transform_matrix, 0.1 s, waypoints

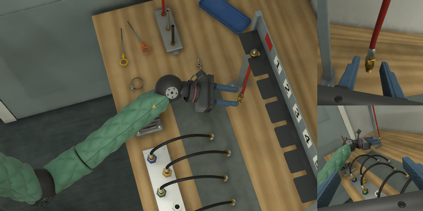R 581 3 1074, 43 87 -22, 89 -45 -3, 110. L 838 431 894, 95 -15 -26, -15 -99 0, 36. Camera 580 -157 2430, 1 36 -93, 99 -12 -3
right matrix: 0.131 0.892 0.433 0.581 0.183 -0.451 0.874 0.003 0.974 -0.035 -0.222 1.074; gripper: 0.110
left matrix: 0.258 -0.155 0.954 0.838 -0.037 -0.988 -0.151 0.431 0.966 0.004 -0.260 0.894; gripper: 0.036

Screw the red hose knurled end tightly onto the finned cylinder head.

right matrix: 0.130 0.892 0.433 0.580 0.183 -0.451 0.873 0.003 0.975 -0.034 -0.222 1.074
left matrix: 0.257 -0.150 0.955 0.853 -0.034 -0.989 -0.146 0.428 0.966 0.005 -0.259 0.889
